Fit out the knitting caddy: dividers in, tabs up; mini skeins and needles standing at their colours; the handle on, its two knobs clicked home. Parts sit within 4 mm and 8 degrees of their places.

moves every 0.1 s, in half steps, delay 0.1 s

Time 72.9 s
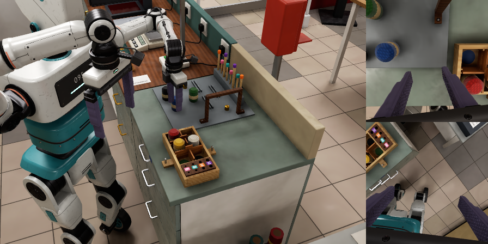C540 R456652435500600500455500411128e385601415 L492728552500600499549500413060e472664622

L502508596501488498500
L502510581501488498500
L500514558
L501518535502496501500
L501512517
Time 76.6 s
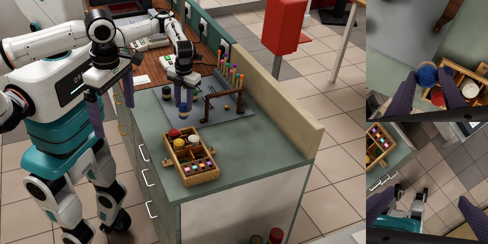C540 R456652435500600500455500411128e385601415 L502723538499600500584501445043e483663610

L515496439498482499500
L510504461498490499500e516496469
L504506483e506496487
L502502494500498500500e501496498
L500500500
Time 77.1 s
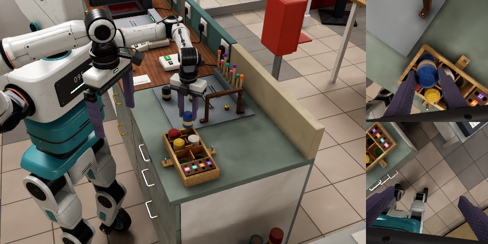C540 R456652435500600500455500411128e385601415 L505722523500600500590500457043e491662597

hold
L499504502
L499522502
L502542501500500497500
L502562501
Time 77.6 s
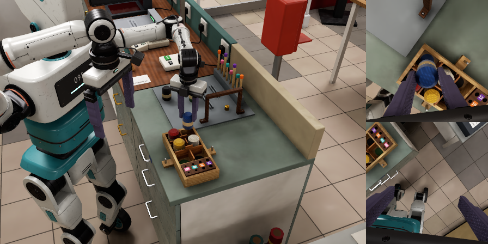C540 R456652435500600500455500411128e385601415 L505724523500600500591500458043e491663597

L500572500
L500558500
L500538500
L500518500
hold
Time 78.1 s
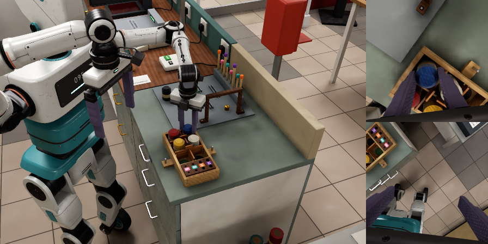C540 R456652435500600500455500411128e385601415 L505740523501600500591499458043e491669597

L500500500
hold
L500500500500500500510
L500500500500500500506
hold
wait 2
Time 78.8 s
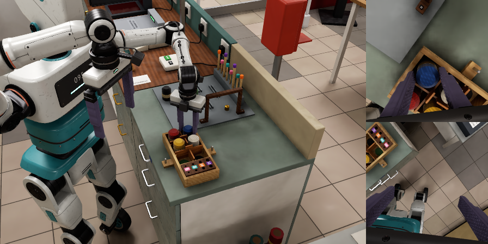C540 R456652435500600500455500411128e385601415 L505740523501600500591499458053e491669597

hold
L500498500
L500486500
L500470503
L501452508
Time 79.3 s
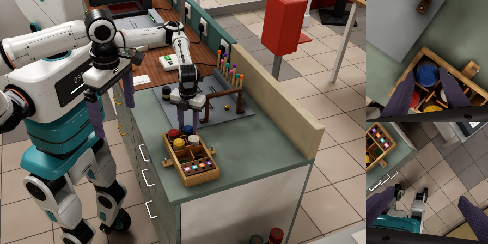C540 R456652435500600500455500411128e385601415 L505738523501600500591499458049e491669597

L501442517502500501511
L502456538
L502478562
L503494586
L500502602
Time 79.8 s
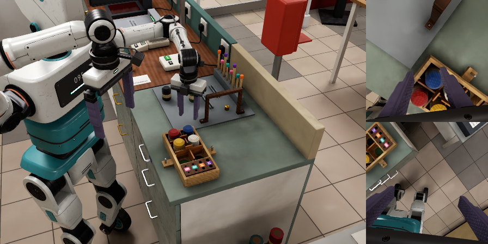C540 R456652435500600500455500411128e385601415 L506728534501600500591499458060e487665605

L497506605
L497508605
L499508607
L501508606
L507508606
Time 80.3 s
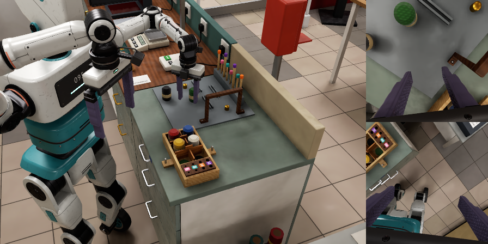C540 R456652435500600500455500411128e385601415 L506729564501600500591499458060e468664626

L514508604
L520506593
L523506578
L524506555
L521506534
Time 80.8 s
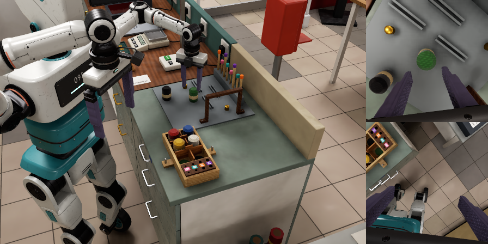C540 R456652435500600500455500411128e385601415 L510731589500600500591500458060e452663636

L511504515500500500500
L502502504
hold
hold
L501528498
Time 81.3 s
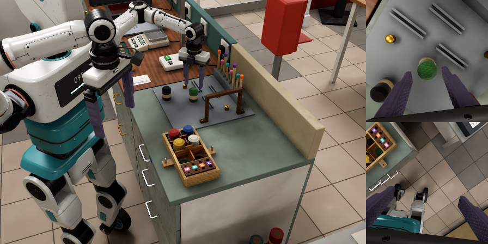C540 R456652435500600500455500411128e385601415 L512732592500600500591500458060e451662636

L501552498
L500546500
L500526500
L500510500
hold
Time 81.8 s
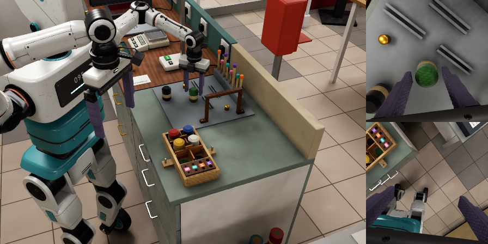C540 R456652435500600500455500411128e385601415 L512741592500600500591500458060e452663635

hold
L500500500500500500478
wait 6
L500500500500500500494
hold
hold
L500486500
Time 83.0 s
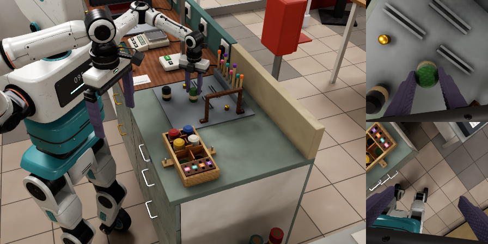C540 R456652435500600500455500411128e385601415 L512741592500600500591500458043e452663635

L500474494
L497464479
L495460459502498501500
L493462434502494501500
L492468414500494500500
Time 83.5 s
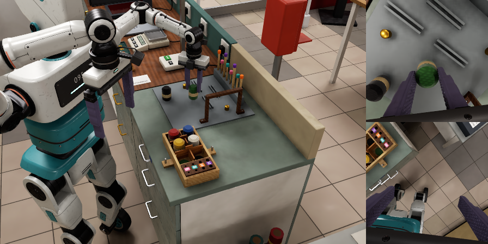C540 R456652435500600500455500411128e385601415 L512734587500600500591500459043e454663635

L490470404500494500500
Re500500500 L489468402499492502500e561500460
L491470403499492502500e563494454
L491470403500494500500e563494448
L489472402500494500500e562494443
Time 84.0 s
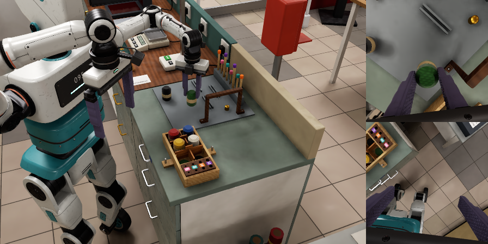C540 R456652435500600500455500411128e385601415 L509725562500600500594500465043e469663625

L491472400497492500500e559492437
L489478402497492500500e556490432
L488484400500494500500
L489492399500492500500
L490496397497492500500
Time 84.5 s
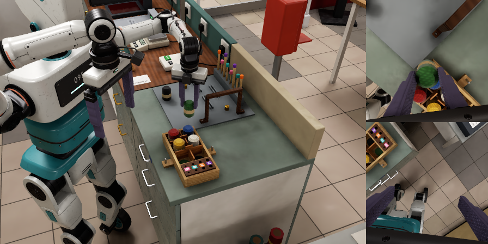C540 R456652435500600500455500411128e385601415 L506718534500600501596500471043e486661605

L489498399497494500500
L489498399498492499500e531488408
L489498399498492499500
L492498401498494499500
L492508414500494500500
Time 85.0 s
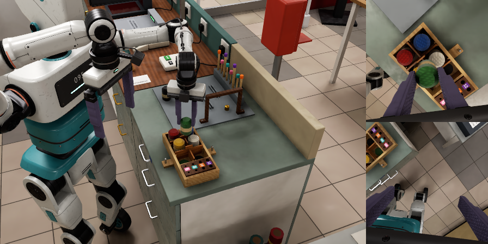C540 R456652435500600500455500411128e385601415 L503718506500600500598500479043e496659580

L492516433500494500500
L495522456
L498522477
L499514492497500500500
hold
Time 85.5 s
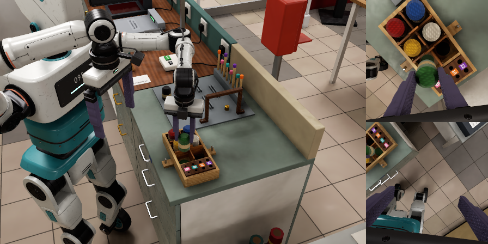C540 R456652435500600500455500411128e385601415 L501722490500600501598500482043e498661564

hold
hold
hold
L502520501
L502544501498500499500
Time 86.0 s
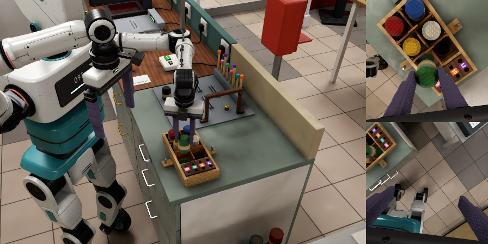C540 R456652435500600500455500411128e385601415 L501723489500600500598500483043e498662564

L500564500
L500572500e499528504
L500560500
L500538500
L500518500
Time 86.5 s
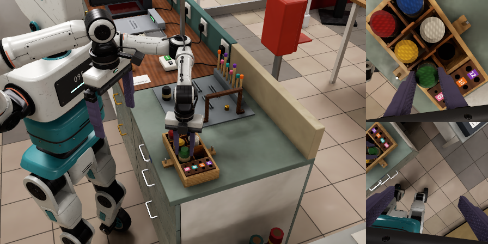C540 R456652435500600500455500411128e385601415 L502739489500600499598500482043e498668565

L500506500
hold
hold
L500500500500500500510
L500500500500500500506
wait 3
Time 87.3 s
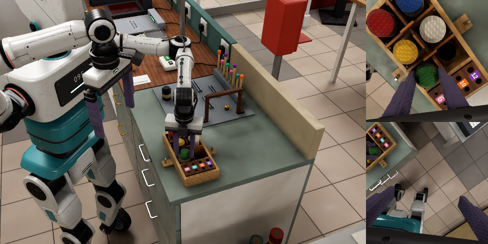C540 R456652435500600500455500411128e385601415 L502740489500600499598500483053e498670565

hold
L500492500
L500480500
L499464504
L498448512500498500500
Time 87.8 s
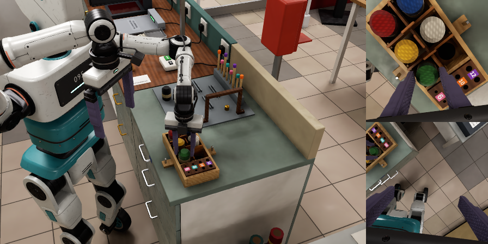C540 R456652435500600500455500411128e385601415 L501737490500600499598500483049e498669565

L495448530500494500511
L489468556500492500500
L484486581502490501500
L481498597502486501500e485494592
L480504604502484501500e476494603
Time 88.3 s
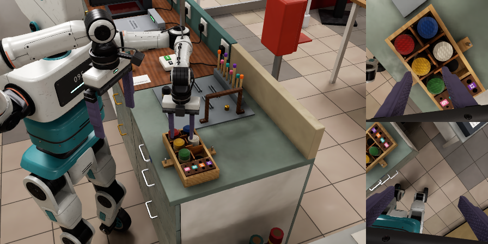C540 R456652435500600500455500411128e385601415 L499728504500600499599500490060e497665577

L479504605502486501500
L479502605502486501500
L479504605502484501500
L480504607502484501500
L479504608502486501500
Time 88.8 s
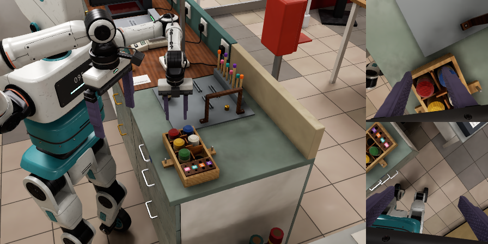C540 R456652435500600500455500411128e385601415 L493729534501600499600499505060e486664606

L477504607502486501500
L479504605502484501500
L480504607502484501500
L480504607502486501500
L480504607502486501500
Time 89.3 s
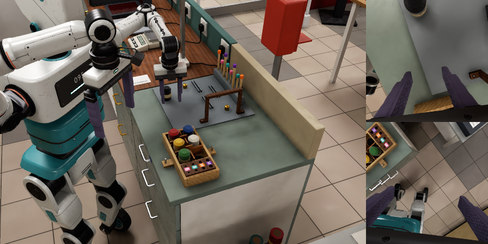C540 R456652435500600500455500411128e385601415 L487730563500600499598500519060e460664631

L480504607503484500500e384496543
L480504601503486500500e390502530
L482504589502488501500
L486504569502490501500
L491504548502492501500
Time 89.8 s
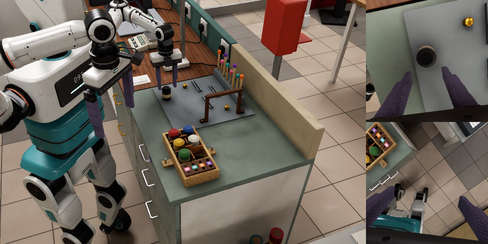C540 R456652435500600500455500411128e385601415 L482731590500600499595500532060e429663642

L495504527
hold
hold
hold
hold
